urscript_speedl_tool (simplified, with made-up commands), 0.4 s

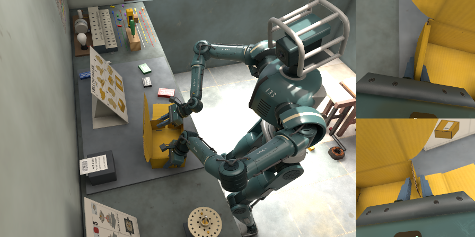R -73 1082 946, -83 56 -8, -9 1 100, 24. L -34 1111 721, -46 89 -3, -6 0 100, 9. Base. Camera 1148, 1 74 67, 100 -2 0

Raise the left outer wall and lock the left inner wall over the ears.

right: speedl(in_tool([0.031, -0.001, -0.004, 0.00, -0.05, 0.01]), a=5)
right: rq_move(199)
left: speedl(in_tool([0.039, 0.000, -0.048, 0.01, -0.02, -0.03]), a=5)
left: rq_move(237)
set_base([-0.001, 0.000, -0.002])
